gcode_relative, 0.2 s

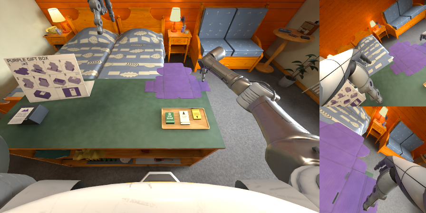R 868 -336 84, -11 2 -99, 98 -19 -11, 74, tips 9 -10 133, 17 112 134, 6 47 80, -11 43 72. L 621 184 499, 0 -4 -100, -100 2 0, 73, tips 9 10 133, 17 -112 134, 6 -47 80, -11 -43 72. Base. Head 0 52. Camera 161 0 626, 60 0 -80, 0 -100 0

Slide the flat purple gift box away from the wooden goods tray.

T1 G91 G1 X0.3 Y-0.4 Z-0.5 A0.0 B0.0 C0.0 S73.7
T2 G91 G1 X49.2 Y-20.3 Z-11.0 A-3.2 B-0.2 C-0.7 S73.6
